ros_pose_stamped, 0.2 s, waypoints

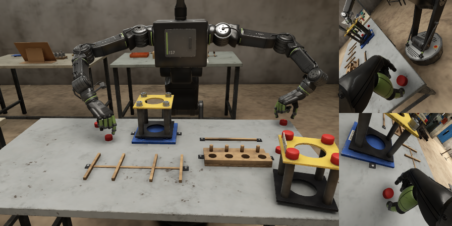R 495 -310 847, 0 -1 -100, 47 88 0, 35, tips 15 12 124, 15 81 125, 6 43 74, -10 40 66, -22 39 60. L 322 502 844, 0 0 -100, 14 99 0, 35, tips 15 -12 124, 15 -81 126, 6 -44 74, -10 -40 66, -21 -40 59. Base. Camera 1504 53 1359, -92 -8 -39, -7 100 -3
right_pose: {position: {x: 0.4951, y: -0.3102, z: 0.8472}, orientation: {x: 0.244, y: 0.970, z: -0.002, w: 0.002}}
right_gripper: {position: 0.0350}
right_thumb: {thumb_x: 0.0148, thumb_y: 0.0122, thumb_z: 0.1239}
right_index: {index_x: 0.0147, index_y: 0.0812, index_z: 0.1254}
right_middle: {middle_x: 0.0058, middle_y: 0.0432, middle_z: 0.0741}
right_ring: {ring_x: -0.0100, ring_y: 0.0403, ring_z: 0.0658}
right_little: {little_x: -0.0216, little_y: 0.0390, little_z: 0.0599}
left_pose: {position: {x: 0.3225, y: 0.5025, z: 0.8444}, orientation: {x: 0.071, y: 0.997, z: -0.001, w: 0.000}}
left_gripper: {position: 0.0350}
left_thumb: {thumb_x: 0.0152, thumb_y: -0.0125, thumb_z: 0.1245}
left_index: {index_x: 0.0152, index_y: -0.0812, index_z: 0.1256}
left_middle: {middle_x: 0.0061, middle_y: -0.0436, middle_z: 0.0740}
left_ring: {ring_x: -0.0095, ring_y: -0.0399, ring_z: 0.0663}
left_little: {little_x: -0.0215, little_y: -0.0395, little_z: 0.0592}
base: {forward: 0.0000, left: 0.0000, turn_left: 0.000}

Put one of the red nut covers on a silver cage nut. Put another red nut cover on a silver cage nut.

right_pose: {position: {x: 0.4951, y: -0.3097, z: 0.8303}, orientation: {x: 0.244, y: 0.970, z: -0.002, w: 0.001}}
right_gripper: {position: 0.0289}
right_thumb: {thumb_x: 0.0147, thumb_y: 0.0164, thumb_z: 0.1239}
right_index: {index_x: 0.0147, index_y: 0.0762, index_z: 0.1254}
right_middle: {middle_x: 0.0058, middle_y: 0.0432, middle_z: 0.0742}
right_ring: {ring_x: -0.0100, ring_y: 0.0402, ring_z: 0.0653}
right_little: {little_x: -0.0214, little_y: 0.0389, little_z: 0.0599}
left_pose: {position: {x: 0.3244, y: 0.5010, z: 0.8281}, orientation: {x: 0.072, y: 0.997, z: -0.002, w: 0.000}}
left_gripper: {position: 0.0287}
left_thumb: {thumb_x: 0.0152, thumb_y: -0.0166, thumb_z: 0.1244}
left_index: {index_x: 0.0152, index_y: -0.0762, index_z: 0.1257}
left_middle: {middle_x: 0.0061, middle_y: -0.0432, middle_z: 0.0738}
left_little: {little_x: -0.0213, little_y: -0.0394, little_z: 0.0586}
base: {forward: -0.0001, left: -0.0001, turn_left: 0.000}
